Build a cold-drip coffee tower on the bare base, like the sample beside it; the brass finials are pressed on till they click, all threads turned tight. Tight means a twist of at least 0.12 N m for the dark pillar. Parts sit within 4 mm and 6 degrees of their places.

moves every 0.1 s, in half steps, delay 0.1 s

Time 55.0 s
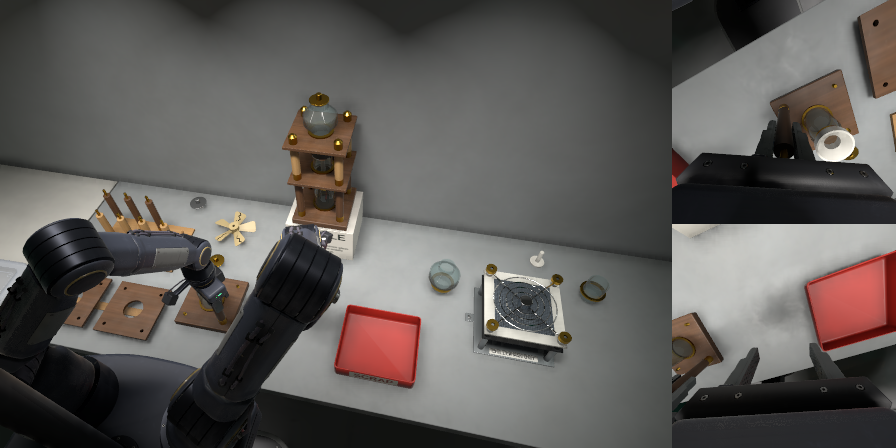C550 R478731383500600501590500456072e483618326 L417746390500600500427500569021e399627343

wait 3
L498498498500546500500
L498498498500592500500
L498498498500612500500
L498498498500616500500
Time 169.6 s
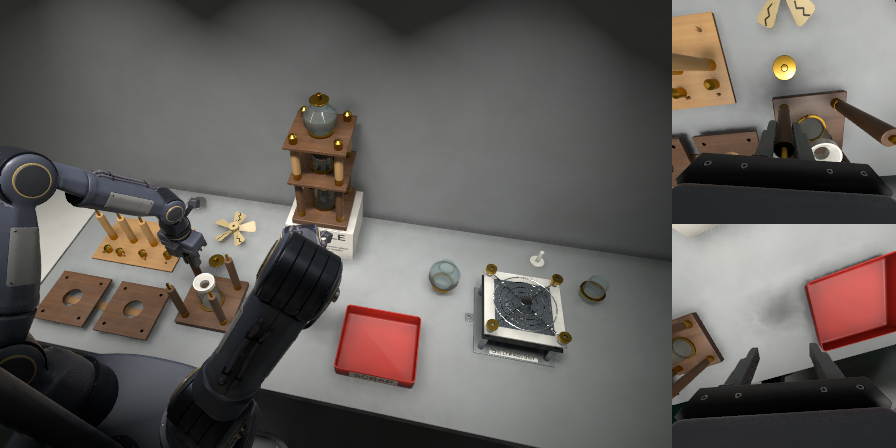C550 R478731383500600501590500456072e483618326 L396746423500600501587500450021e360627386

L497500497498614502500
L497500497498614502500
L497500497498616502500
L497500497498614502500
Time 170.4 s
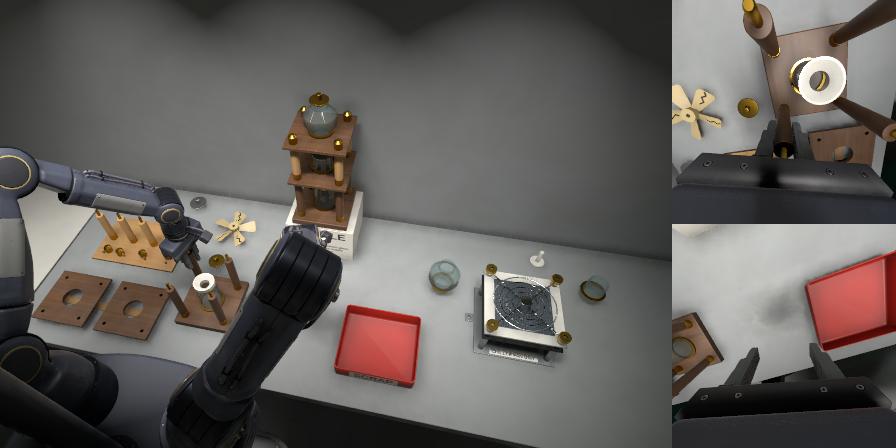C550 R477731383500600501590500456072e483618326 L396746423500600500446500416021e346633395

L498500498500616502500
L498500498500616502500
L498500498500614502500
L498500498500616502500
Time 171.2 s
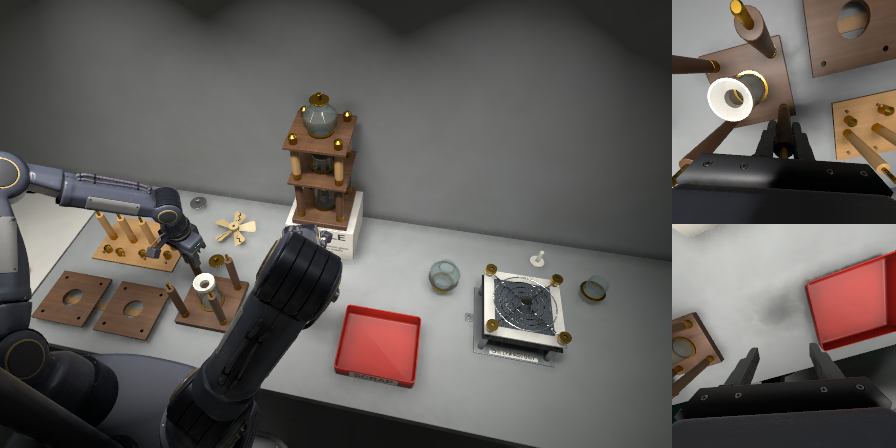C550 R477731383500600501590500456072e483618326 L395746423500600500418500557021e335642401

hold
L500500498500492500500
L500498498500454500500
L500498498500412500500e515488493
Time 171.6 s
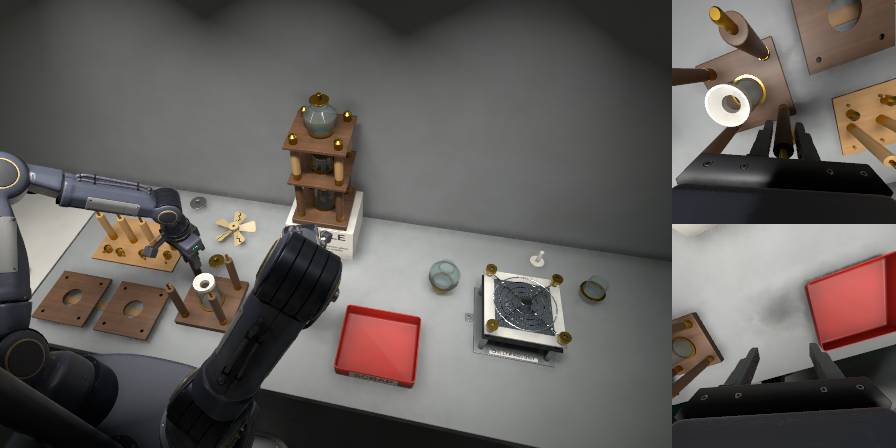C550 R477731383500600501590500456072e483618326 L395746423500600500418500557030e334643401

L500498498500390500500
L498500498500384500500
L498498498500384500500
L500498498502386500500
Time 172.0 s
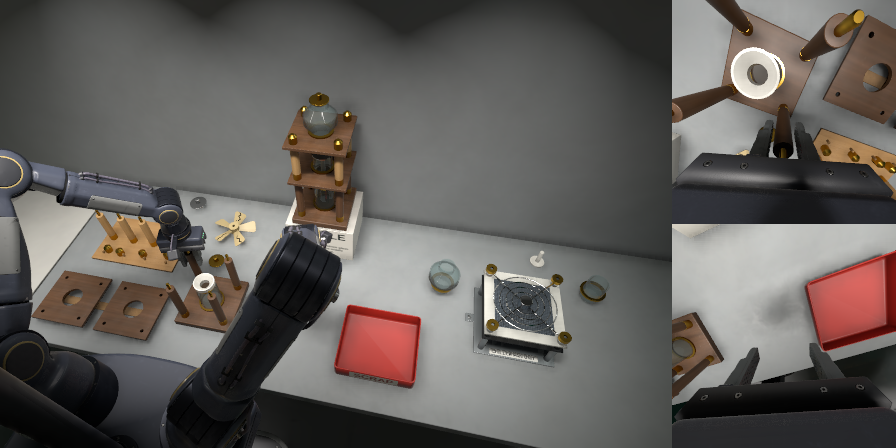C550 R477731383500600501590500456072e483618326 L395746423500600500401500484030e338639399

L500498498502384500500
L500498498500384500500
L498498498500388500500
L500498498500386500500
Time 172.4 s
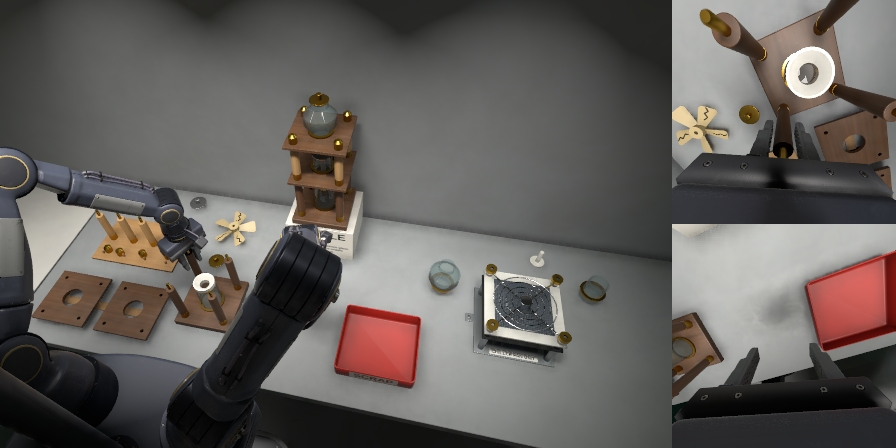C550 R477731383500600501590500456072e483618326 L395746423500600500445500416030e344635396

L500498498500386500500
L500500498500384500500
L498500498500388500500
L498498498500386500500
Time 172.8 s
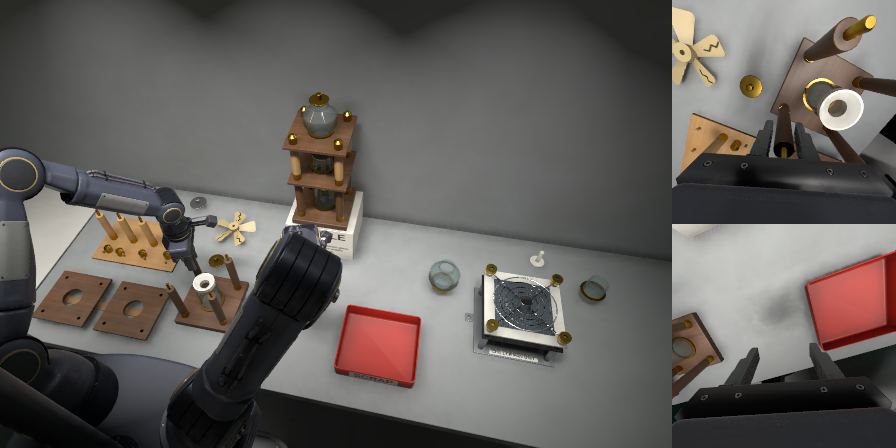C550 R477731383500600501590500456072e483618326 L395746423500600500523500403030e351631392

L500498498502384500500
L500498498502386500500
L500500498500384500500
L498500498500388500500
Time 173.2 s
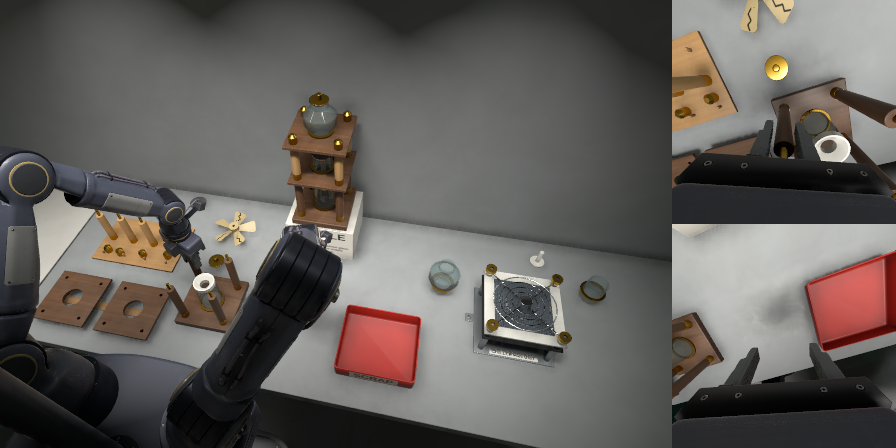C550 R478731383500600501590500456072e483618326 L395746423500600500587500450030e358628387

L498498498500386500500
L498498498500386500500
L500498498500386500500
L500500498502384500500
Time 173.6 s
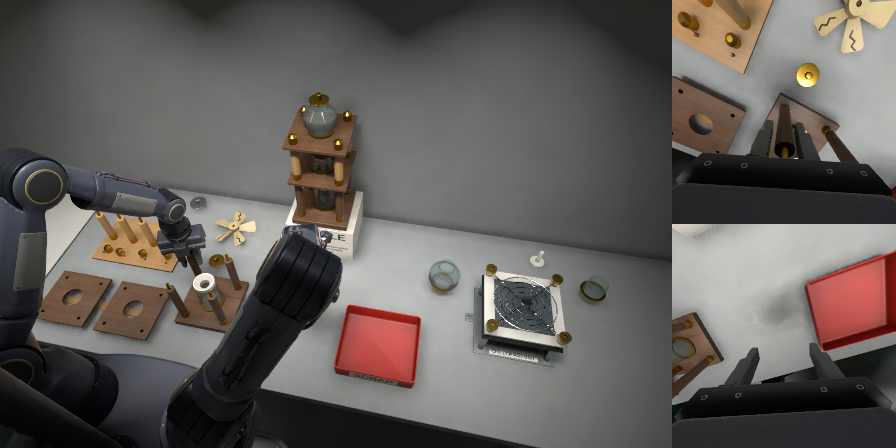C550 R478731383500600501590500456072e483618326 L395746423500600500596500529030e366627383

L498498498502384500500
L498498498500386500500
L498500498500386500500
L498500498500386500500
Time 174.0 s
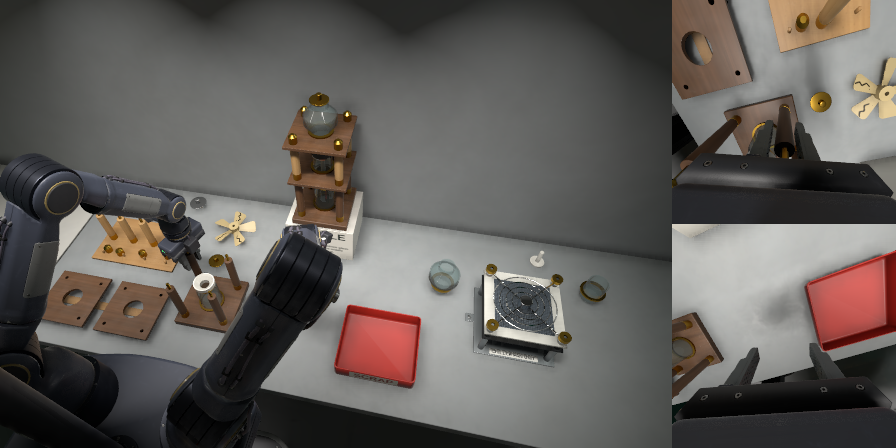C550 R478731383500600501590500456072e483618326 L395746423500600500544500590030e374626378

L498498498502386500500
L500498498502386500500
L500500498500386500500
L498500498500386500500e539514481
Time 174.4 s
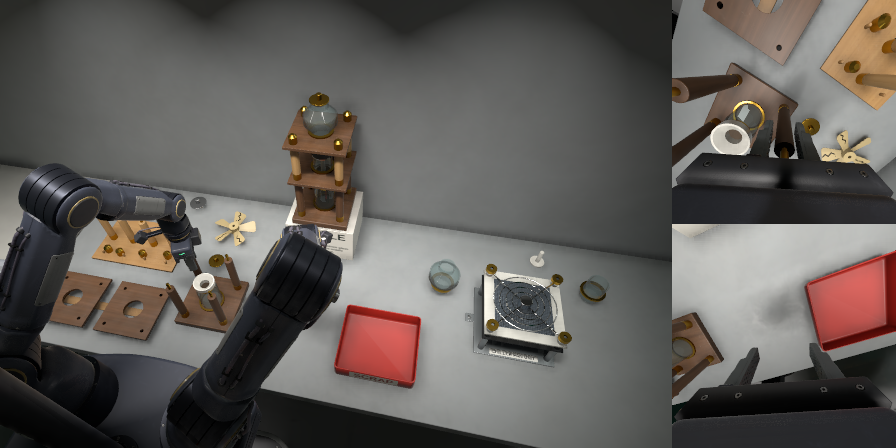C550 R478731383500600501590500456072e483618326 L395746423500600500464500593030e384628373

L498498498500386500500
L498498498502394500500
L498498498502430500500
L498500498
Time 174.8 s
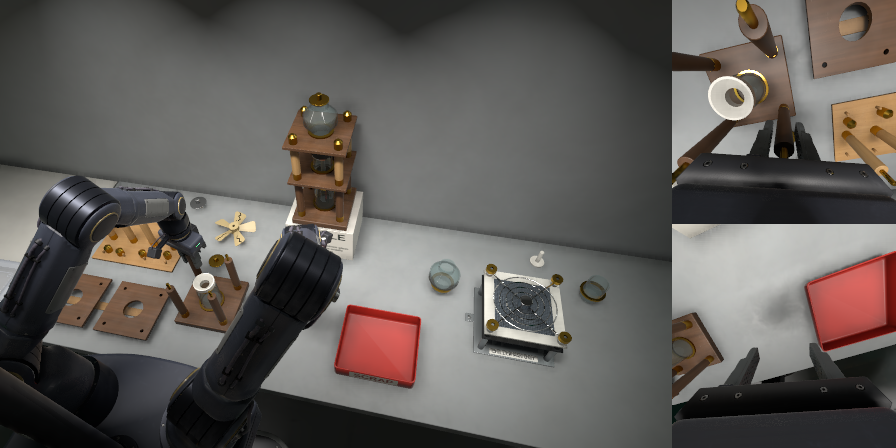C550 R478731383500600501590500456072e483618327 L395746423500600500409500542030e392631369

L498500498500496500500
L498500498500500500470
hold
hold
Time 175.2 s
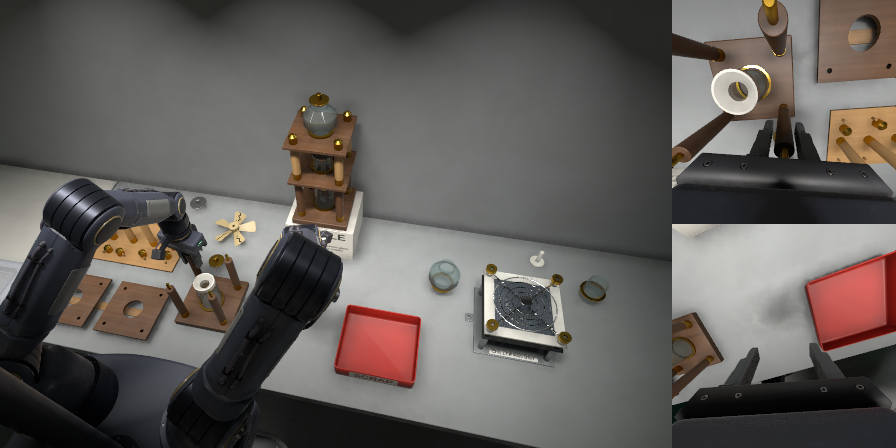C550 R478731383500600501590500456072e483618327 L395746423500600500407500537029e393632368

hold
hold
hold
L498498498500546500500
L498498498500592500500
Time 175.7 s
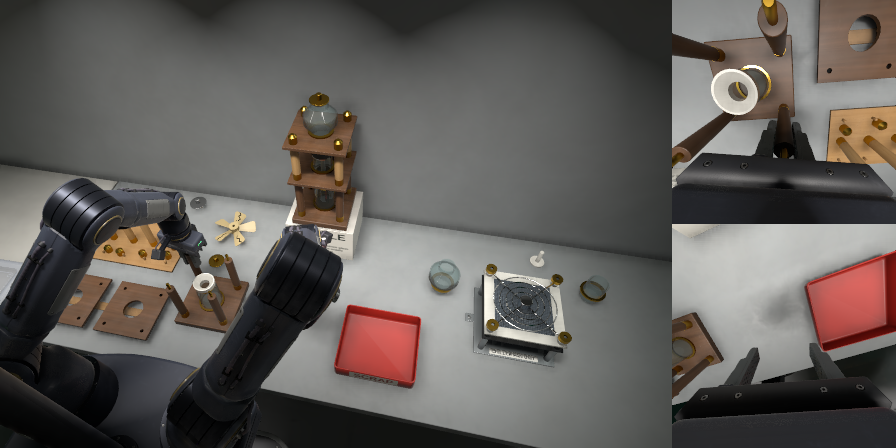C550 R478731383500600501590500456072e483618326 L395746423500600500408500540021e393632368

L498500498498612500500
L498500498498614500500
L498500498500616500500
L498500498500616500500
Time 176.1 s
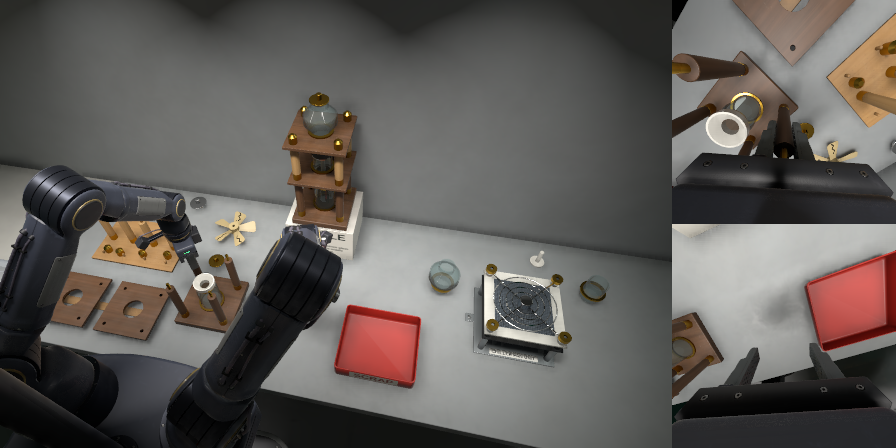C550 R478731383500600501590500456072e483618327 L395746423500600500464500593021e385628372

L498500498500614502500
L498500498500616502500
L498500498500614502500
L498500498500614500500
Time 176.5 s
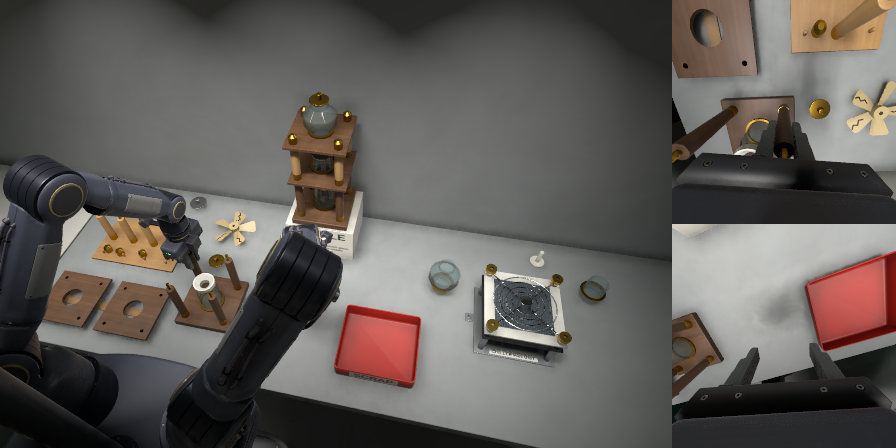C550 R478731383500600501590500456072e483618327 L395746423500600500544500590021e376626377

L497500497498614500500
L497500497500614502500
L497500497500614500500
L497500497498616500500
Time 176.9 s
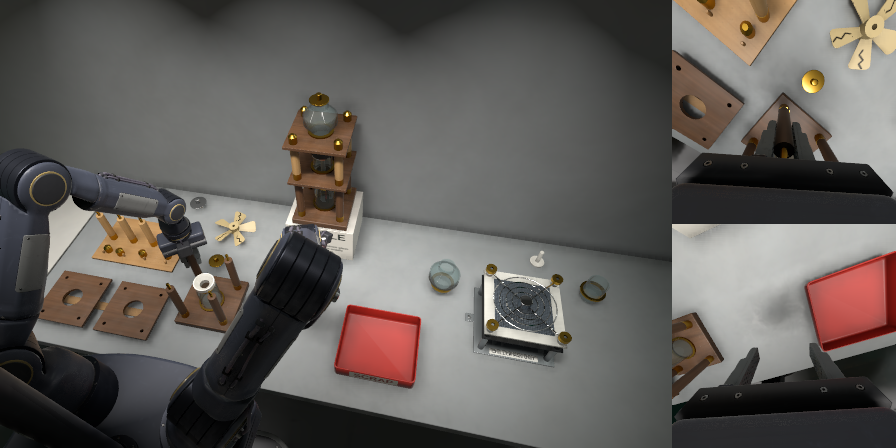C550 R478731383500600501590500456072e483618326 L395746423500600501596500529021e368626382

L497500497498614502500
L497500497498612502500
L497500497498614502500
L497500497498616502500
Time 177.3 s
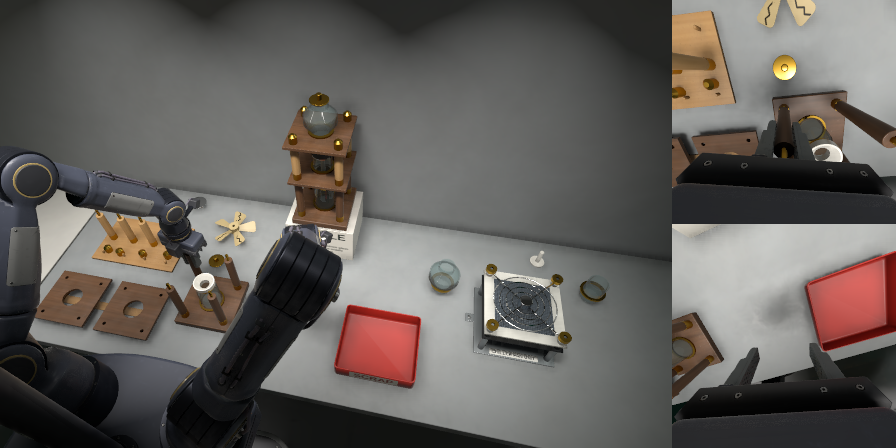C550 R478731383500600501590500456072e483618326 L396746423500600500587500450021e360628387

L497500497498614502500
L497500497498614502500
L497500497500612502500
L497500497500614502500
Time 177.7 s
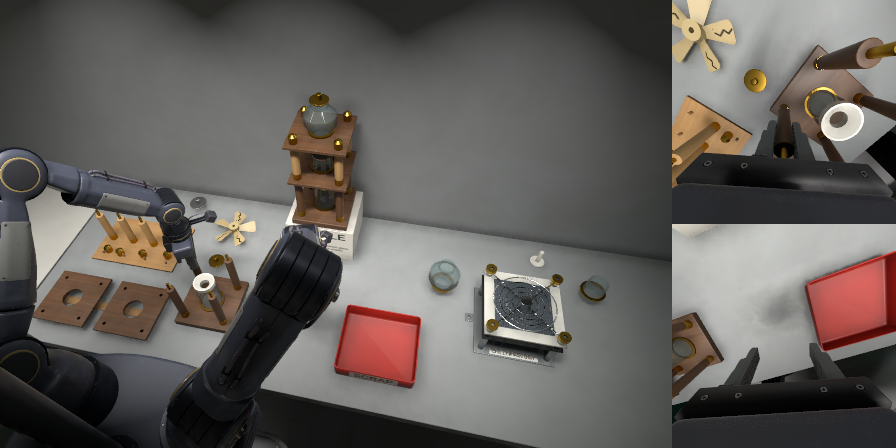C550 R478731383500600501590500456072e483618326 L396746423500600500523500403021e352630391

L498500498500616502500
L498500498500614502500
L498500498500614502500
L498500498500614502500
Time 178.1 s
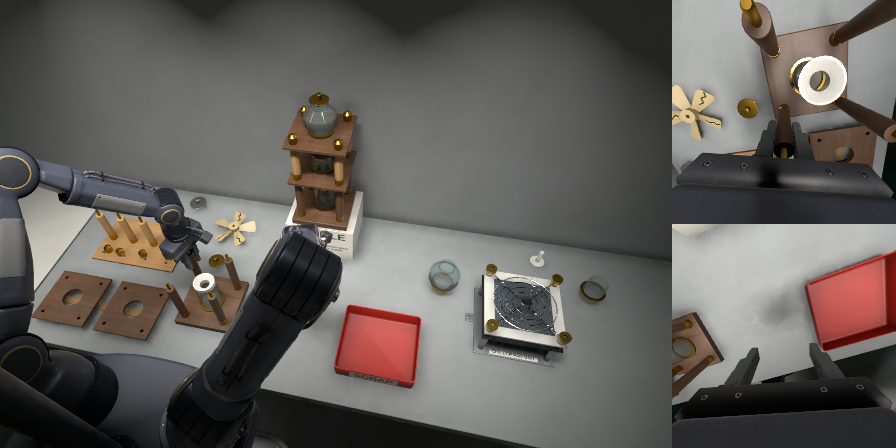C550 R477731383500600501590500456072e483618326 L396746423500600500445500416021e346634395

L498500498500614500500
L498500498500614500500
L498500498500614502500
L498500498500614502500
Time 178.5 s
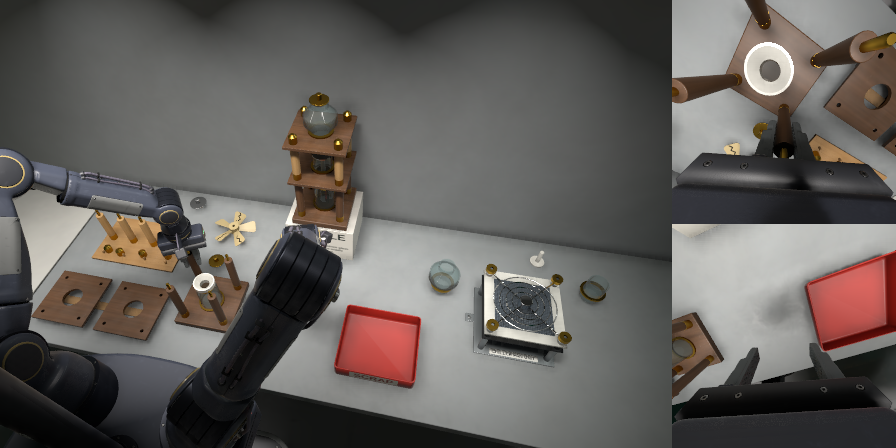C550 R477731383500600501590500456072e483618326 L395746423500600500401500483021e340638398

L498500498500616500500
L498500498500608500510
L498500498500568502509
L498500498500526502500
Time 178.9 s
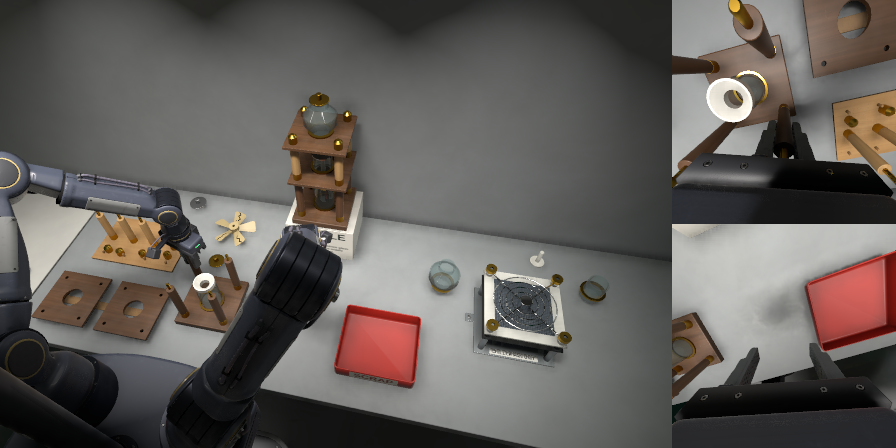C550 R477731383500600501590500456072e483618326 L395746423500600500418500557021e335643401

hold
hold
L500498498500500500500
L500498498500492500500
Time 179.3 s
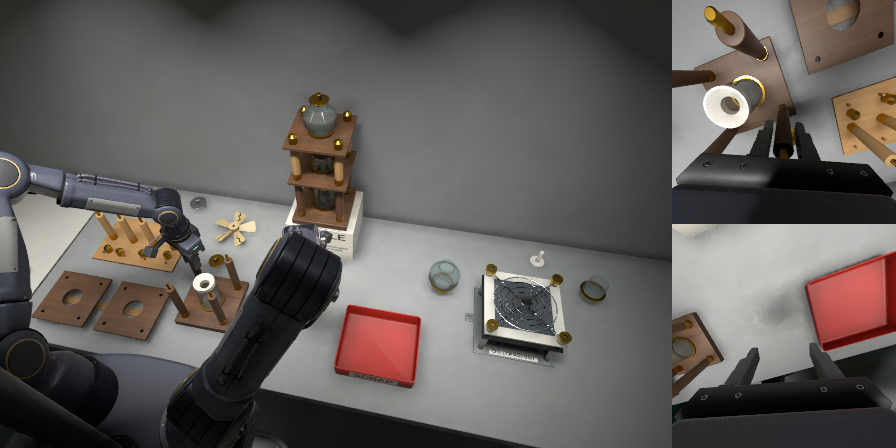C550 R477731383500600501590500456072e483618326 L395746423499600500421499561030e334643402

L500498498500454500500
L500498498500412500500e513488493
L500498498502390500500
L498498498502386500500
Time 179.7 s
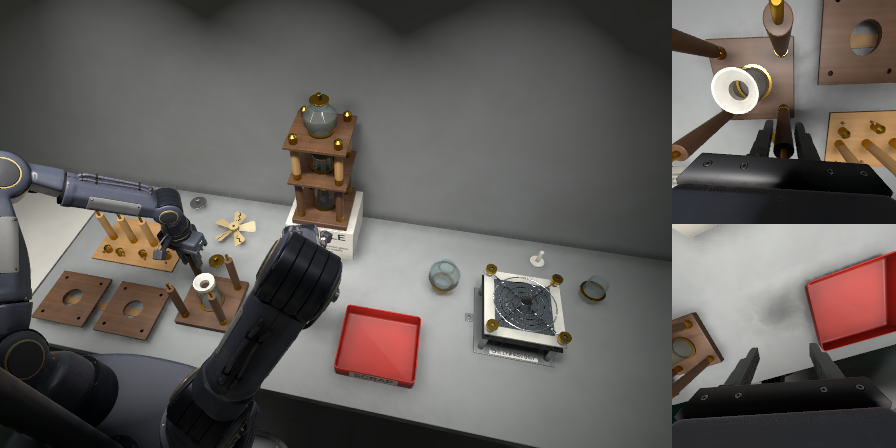C550 R477731383500600501590500456072e483618326 L395746423499600500403500524030e336642401

L500498498500384500500
L500500498500386500500
L500498500502386500500
L498498498502384500500
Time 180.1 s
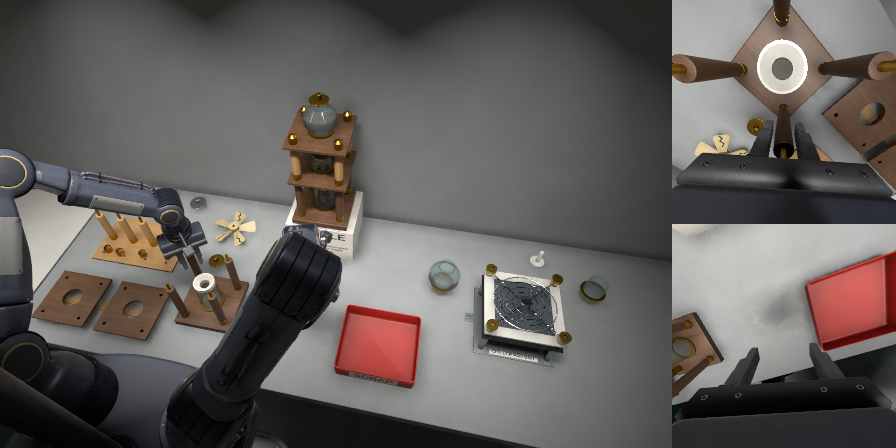C550 R477731383500600501590500456072e483618326 L395746423499600500415500447030e341637398

L500498498500384500500
L500500498500384500500
L500498498500384500500
L498498498502384500500
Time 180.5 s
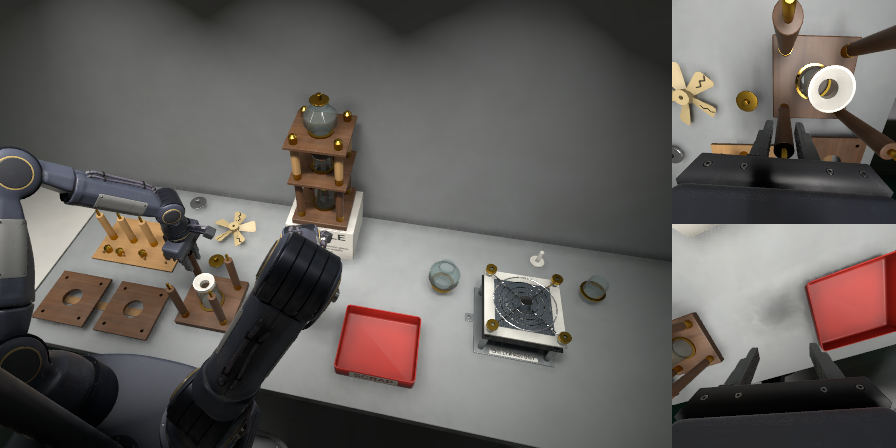C550 R477731383500600501590500456072e483618326 L395746423499600500483500402030e347633394

L498498498502386500500
L498498498500386500500
L500500498500386500500
L500500498500386500500
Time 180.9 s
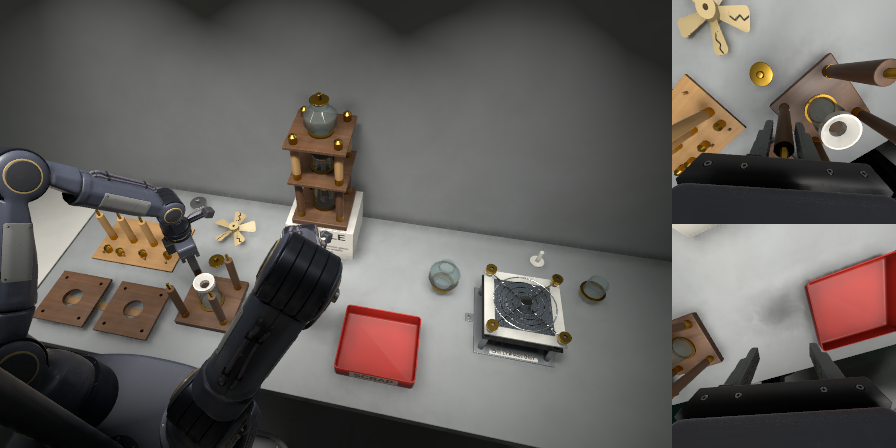C550 R478731383500600501590500456072e483618326 L395746423499600500559500420030e354630390

L500498498502384500500
L498498498502384500500
L498498498500386500500
L498500498500388500500
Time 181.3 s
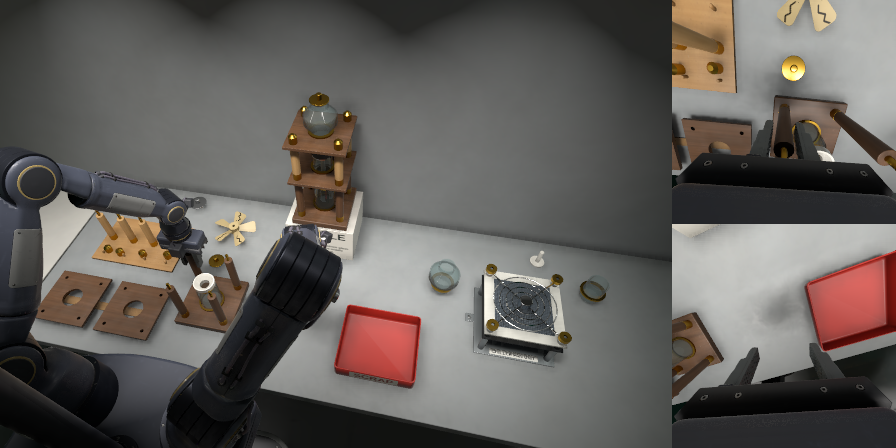C550 R478731383500600501590500456072e483618326 L395746423499600500599501489030e362627386

L498500498500386500500
L500500498502386500500
L500498498502388500500
L500498498502386500500
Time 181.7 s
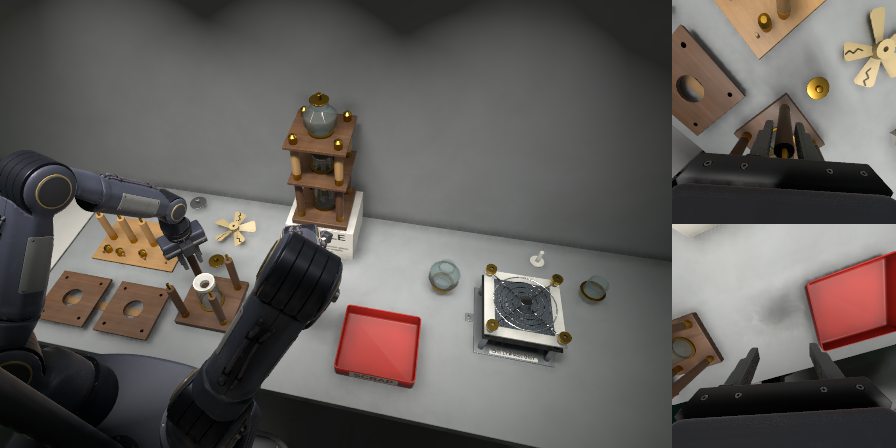C550 R478731383500600501590500456072e483618326 L395746423499600500576500565030e370627381

L498498498500384500500
L498498498500386500500
L498500498502386500500
L498500498502388500500
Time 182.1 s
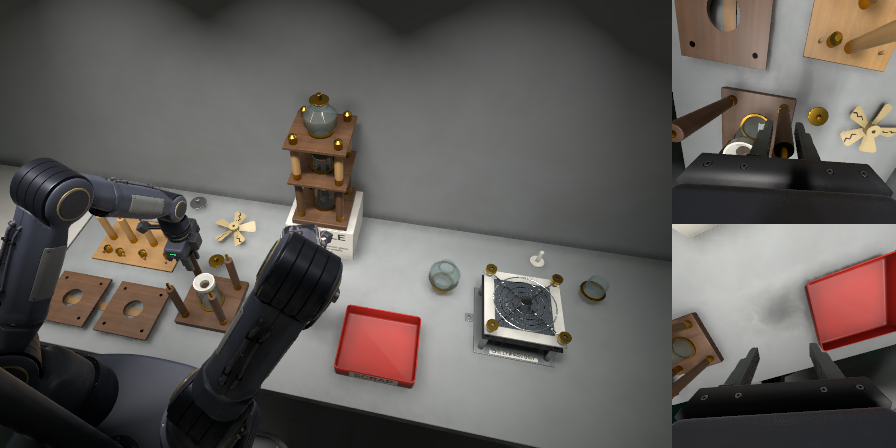C550 R478731383500600501590500456072e483618326 L395746423499600500504500600030e379627376

L498498498502386500500
L498498498500386500500e536512480
L498500498500386500500
L498500498502394500500
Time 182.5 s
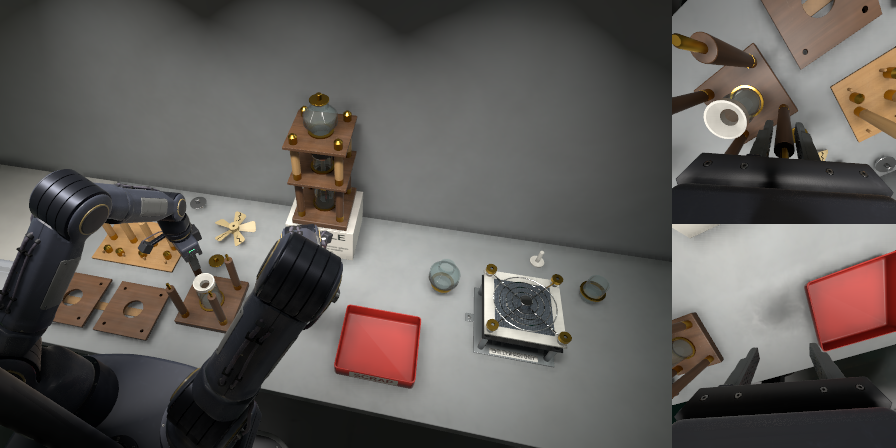C550 R478731383500600501590500456072e483618326 L395746423499600500430500571030e388629371

L500498498502432500500
L498498498500474500500
hold
L498500498500500500470
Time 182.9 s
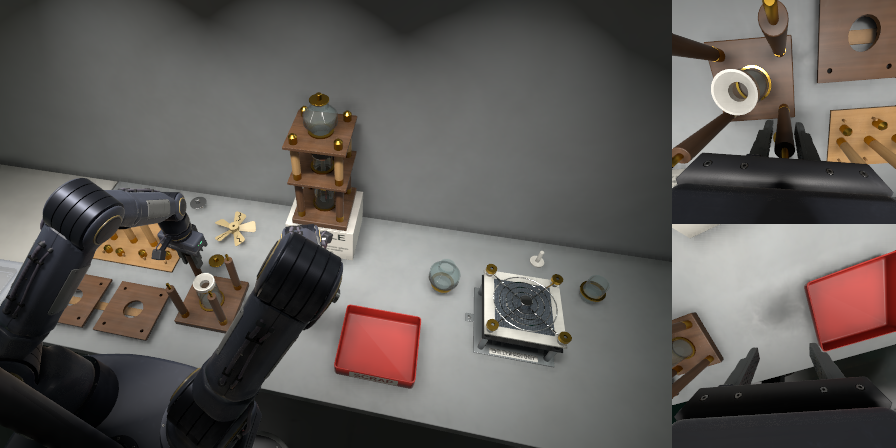C550 R478731383500600501590500456072e483618326 L395746423499600500407499537030e393632368

hold
hold
hold
hold
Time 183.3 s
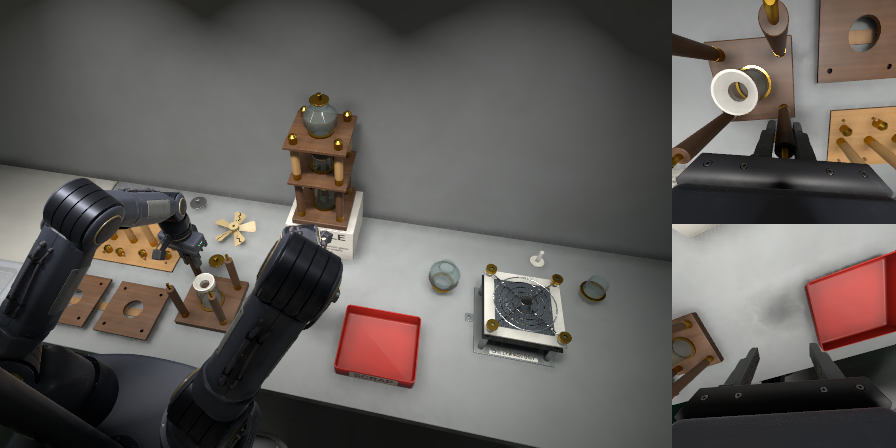C550 R478731383500600501590500456072e483618326 L395746423499600500407499537022e393632368

hold
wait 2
L498498498500546500500
L498500498500592500500
L498500498500612500500
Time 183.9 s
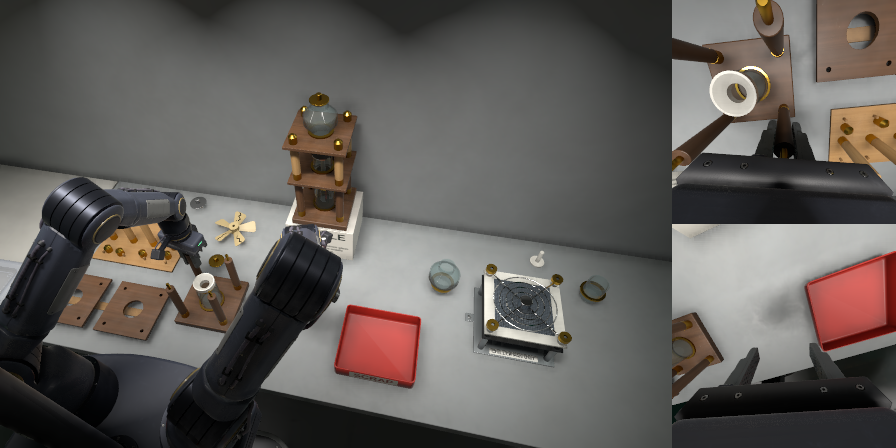C550 R478731383500600501590500456072e483618326 L395746423500600500412500548021e392631369

L498500498500612500500
L498500498500614500500
L498500498500614500500
L498500498500612500500
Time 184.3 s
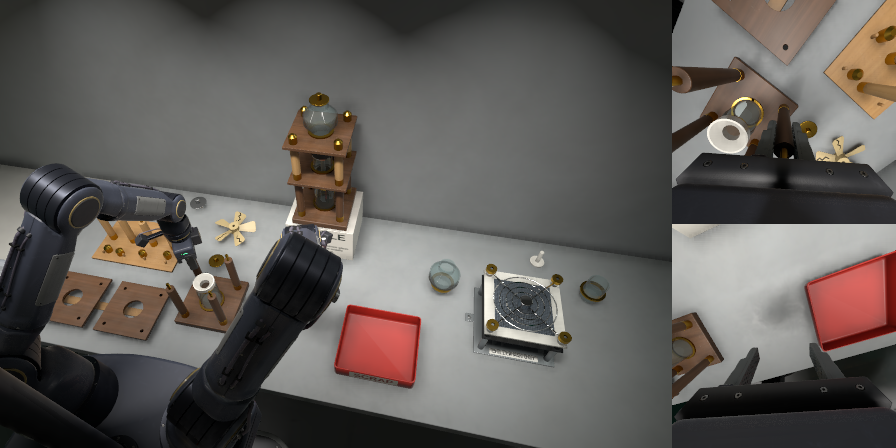C550 R478731383500600501590500456072e483618326 L395746423500600500474500597021e383628374

L498500498500614500500
L498500498498616500500
L498500498498616502500
L497500497500616500500
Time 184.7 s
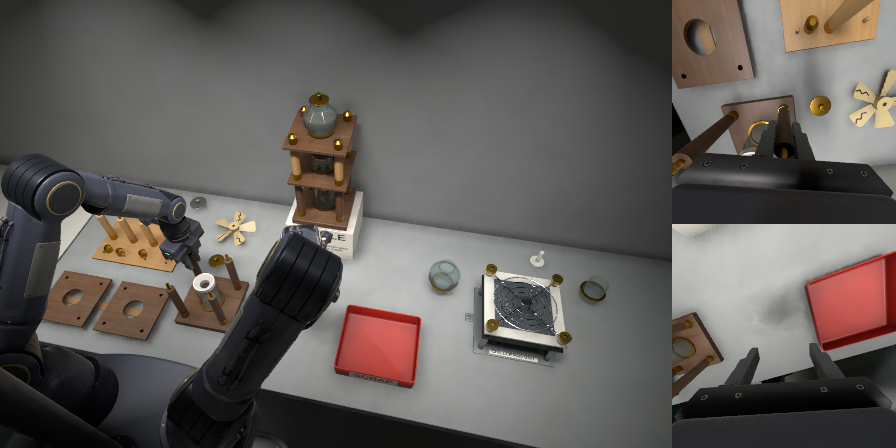C550 R478731383500600501590500456072e483618326 L395746423500600500552500585021e374627379

L497500497500614500500
L497500497498614502500
L497500497498614500500
L497500497500616500500
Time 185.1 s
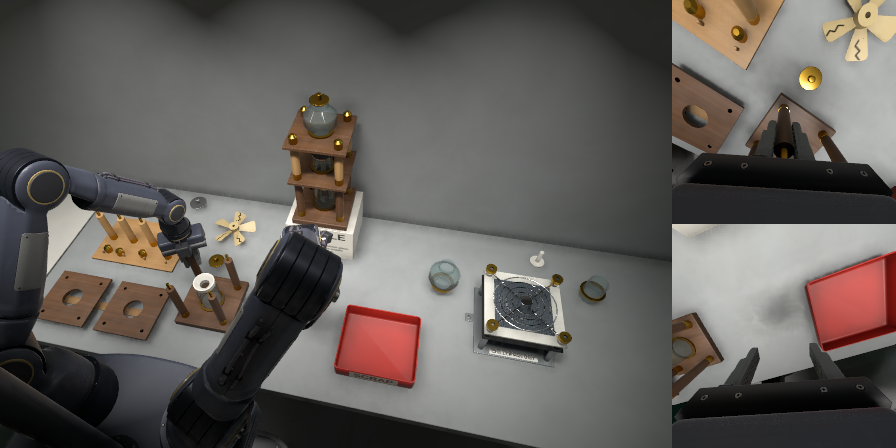C550 R478731383500600501590500456072e483618326 L395746423500600500598500520021e366627384

L497500497500614502500
L497500497498614502500
L497500497498612502500
L497500497500616502500
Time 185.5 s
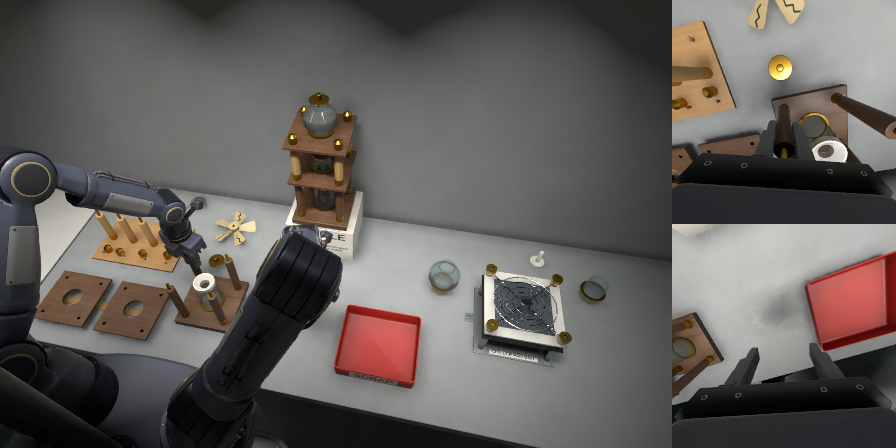C550 R478731383500600501590500456072e483618326 L396746423500600500582500442021e358628388

L497500497500616502500
L497500497498614502500
L497500497500614502500
L495500497500614502500
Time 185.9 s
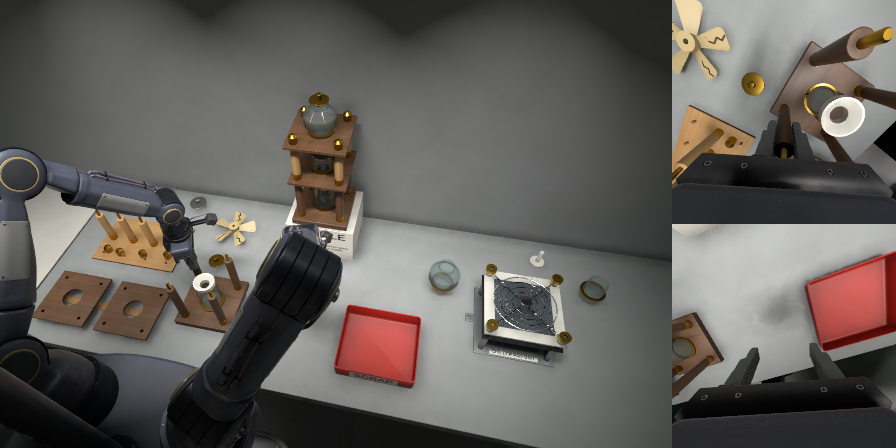C550 R478731383500600501590500456072e483618326 L396746423500600500513500401021e350631392

L498500498500614502500
L498500498500616502500
L498500498500616502500
L498500498500614502500
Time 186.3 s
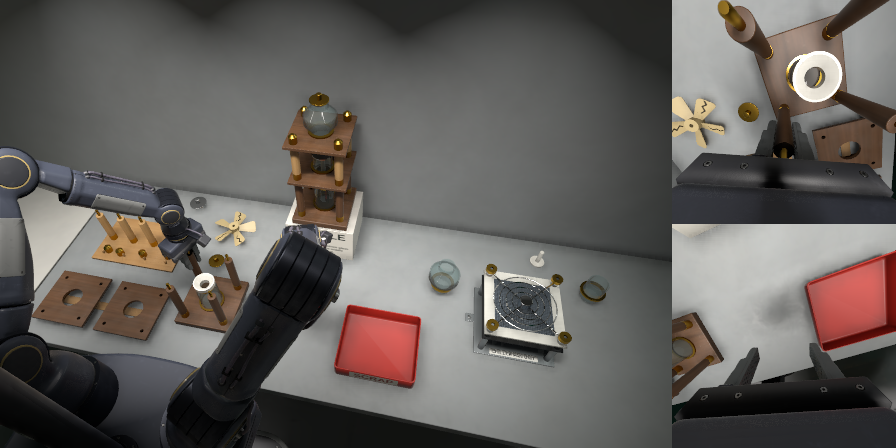C550 R478731383500600501590500456072e483618326 L396746423500600500436500423021e344635396

L498500498500614502500
L498500498500614500500
L498500498500614500500
L498500498500616502500
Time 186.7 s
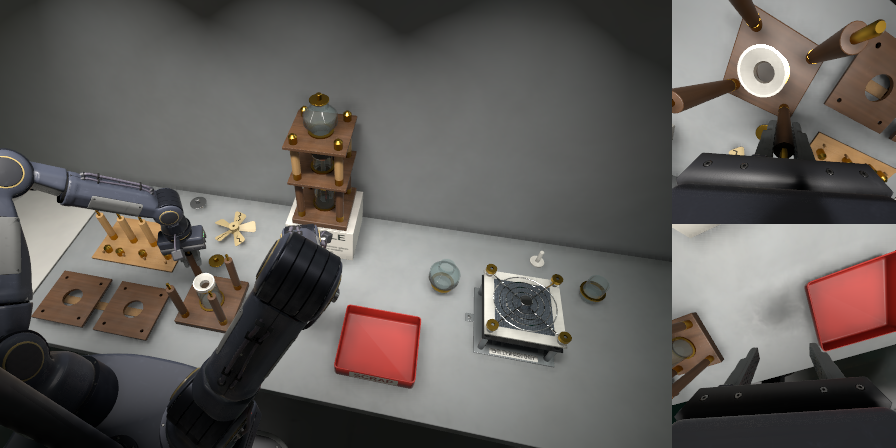C550 R477731383500600501590500456072e483618326 L395747423500600500400500493021e338640399

L498500498500608502510
L498500498500568500509
L498500498500528500500
hold
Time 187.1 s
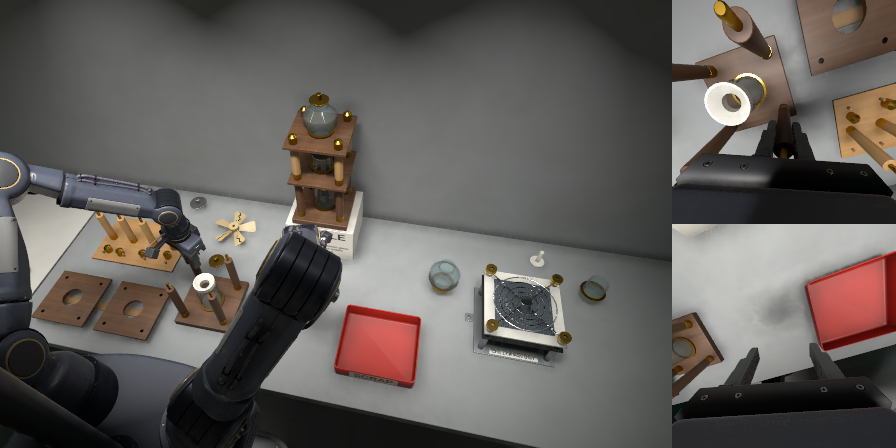C550 R477731383500600501590500456072e483618326 L395747423500600500419500559021e334644402

hold
L500498498500498500500
L500498498500490500500
L500498498500454500500e506496499
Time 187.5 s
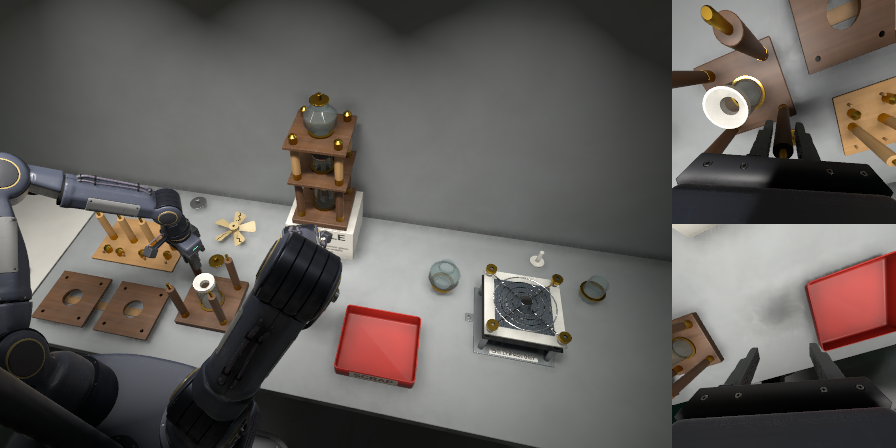C550 R477731383500600501590500456072e483618326 L395747423500600500421500561030e334644402

L500500498500414500500
L500500498500390500500
L500498498502386500500
L498496498502384500500
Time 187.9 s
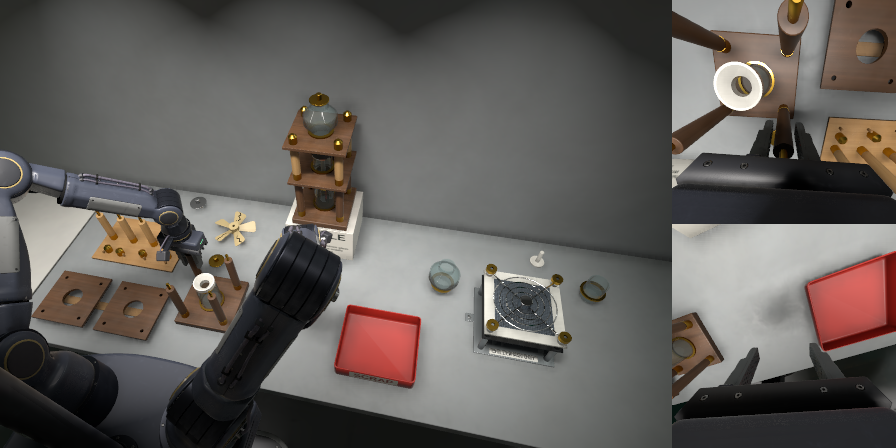C550 R477731383500600501590500456072e483618326 L395747423500600500401500514030e337641401

L498498498500384500500
L500500498500384500500
L500498498500384500500
L500498498500384500500
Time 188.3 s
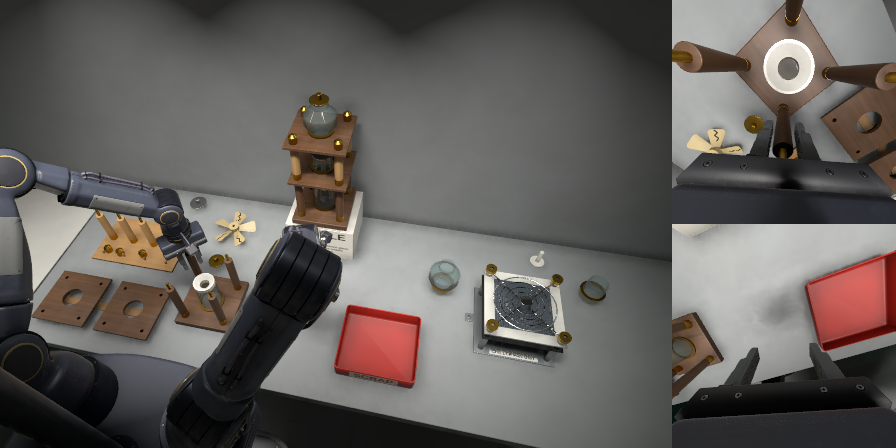C550 R477731383500600501590500456072e483618326 L395747423500600500422500438030e342636397

L498498498500384500500
L498498498500386500500
L500498498502386500500
L500500498502384500500
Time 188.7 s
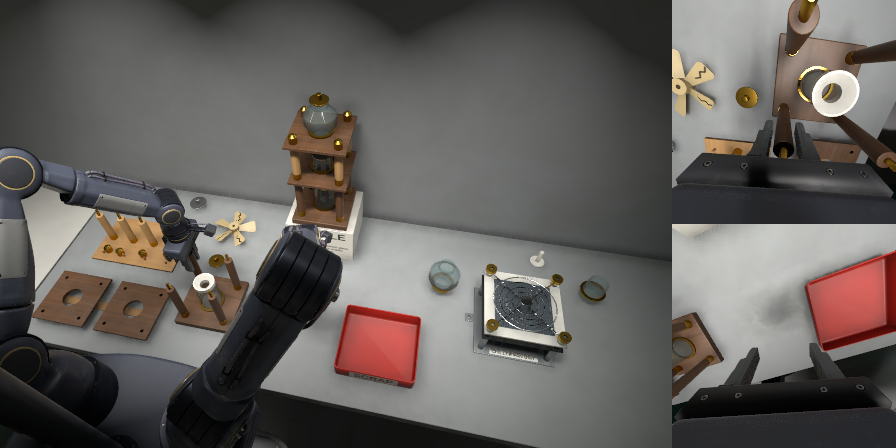C550 R477731383500600501590500456072e483618326 L395747423500600500492500400030e348632394

L500500498500386500500
L498498498500384500500
L498498498500384500500
L498498498500384500500
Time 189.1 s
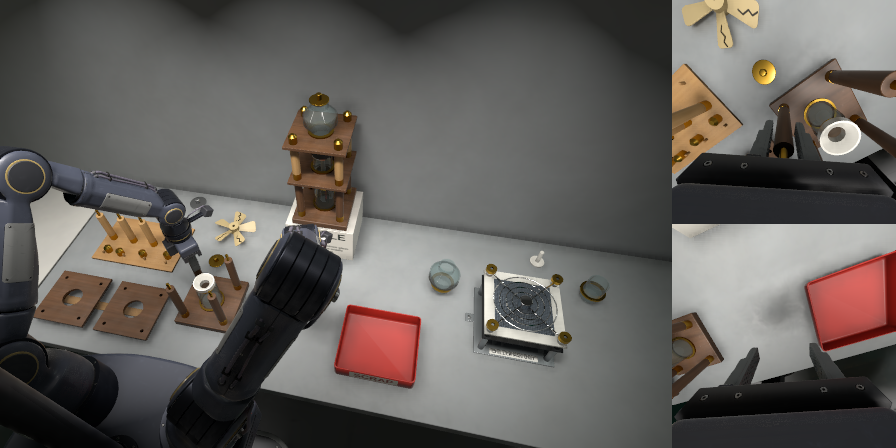C550 R478731383500600501590500456072e483618326 L395747423500600500568500426030e356629389

L498500498500384500500
L500498500502384500500
L500498498502386500500
L500498498500388500500
